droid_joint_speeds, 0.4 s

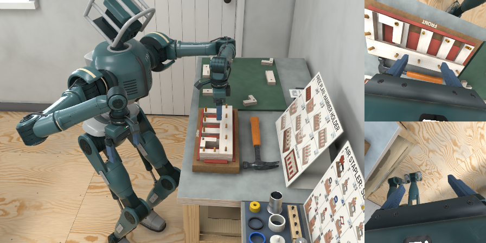R joints 107 78 -84 121 -74 108 -134, 344 -338 1042, 0 0 -100, 0 -100 0, 110. L joints 95 29 -80 97 95 -101 -77, 457 98 1007, 1 0 -100, -57 82 0, 83. Torso joints 351. Base. Camera 1162 -1086 1899, -50 66 -56, 81 59 -3

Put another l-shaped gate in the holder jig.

[0.00, 0.00, 0.00, 0.00, 0.00, 0.00, 0.00, 0.00, -0.02, 0.66, 0.05, 0.24, 0.01, -0.07, -0.24, 0.25, -0.002, 0.000, 0.000, 0.000]
